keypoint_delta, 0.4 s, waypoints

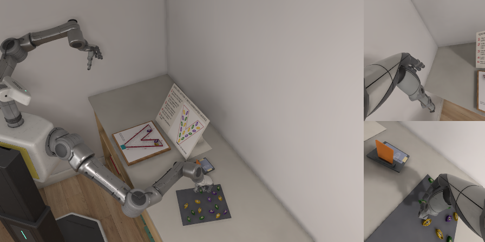R 125 1511 1067, -19 98 -7, 92 20 34, 2, tips 17 37 122, 19 62 124, 7 47 75, -11 44 66. L -490 1054 1630, 0 100 0, -29 0 -96, 104, tips 9 10 133, 25 -112 135, 6 -113 135, -11 -113 131. Base. Camera 1547, 1 68 73, 100 -1 0

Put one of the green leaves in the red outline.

R447470564515502495502499500t500503499i500497499m500501499r500501499 L500500500500499500500499500 B500500500
